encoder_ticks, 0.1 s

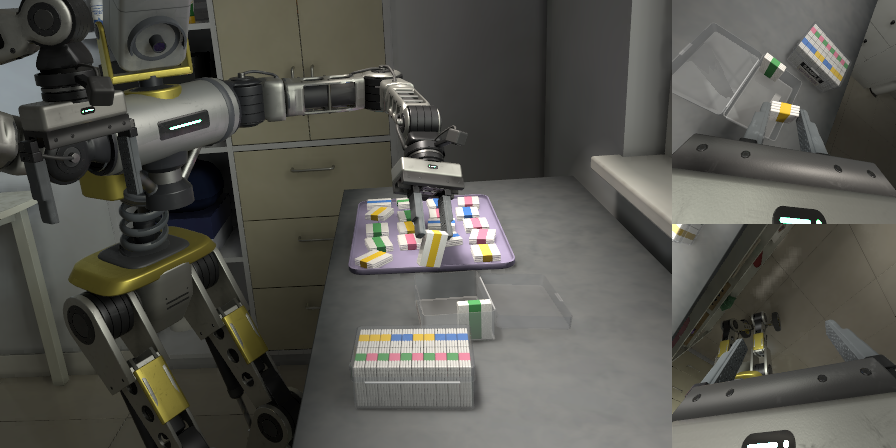R joints -6 113 33 114 -58 102 -144, 316 -342 309, 0 0 -100, 0 -100 0, 110. L joints 87 51 -93 101 -86 42 12, 533 116 138, 39 -58 -72, -62 -74 26, 37. Torso joints 367. Base. Camera 1012 -797 518, -56 76 -33, 82 57 -8
1978,3336,2424,3347,1393,3213,408,110,3043,2631,992,3195,1072,2527,2189,37,367,0,0,2048

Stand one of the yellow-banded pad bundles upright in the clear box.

1978,3336,2424,3347,1393,3213,408,110,3034,2606,995,3181,1058,2516,2091,36,367,0,0,2048
